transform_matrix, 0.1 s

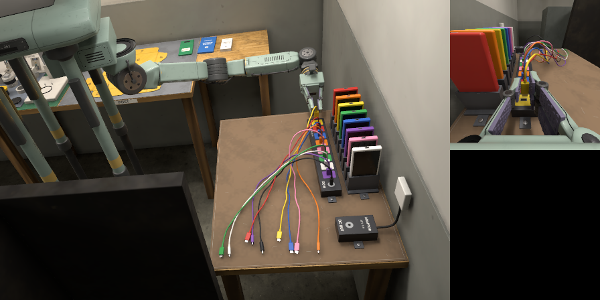R 838 -201 847, -25 -94 -24, -97 26 0, 15. Base. Camera 403 -1226 1665, 7 75 -66, 97 -22 -15
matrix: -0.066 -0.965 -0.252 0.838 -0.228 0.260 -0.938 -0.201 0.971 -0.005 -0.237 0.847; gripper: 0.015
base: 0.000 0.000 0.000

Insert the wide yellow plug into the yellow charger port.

matrix: -0.062 -0.965 -0.255 0.840 -0.223 0.262 -0.939 -0.203 0.973 -0.001 -0.232 0.840; gripper: 0.000
